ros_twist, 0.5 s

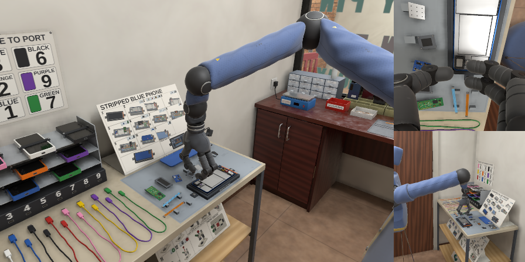R 741 5 60, 0 -2 -100, -100 -9 0, 18, tips 0 -21 159, 15 20 160, -15 20 160. Base. Camera 84 557 636, 69 -58 -42, -65 -76 -1

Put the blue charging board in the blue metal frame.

twist: {linear: {x: 0.000, y: 0.000, z: 0.000}, angular: {x: 0.00, y: 0.00, z: 0.00}}
gripper: {position: 0.108}
thumb: {thumb_x: 0.000, thumb_y: -0.107, thumb_z: 0.041}
index: {index_x: 0.000, index_y: 0.105, index_z: 0.041}
middle: {middle_x: 0.000, middle_y: 0.105, middle_z: 0.041}
cmd_vel: {linear: {x: 0.000, y: 0.000}, angular: {z: 0.000}}
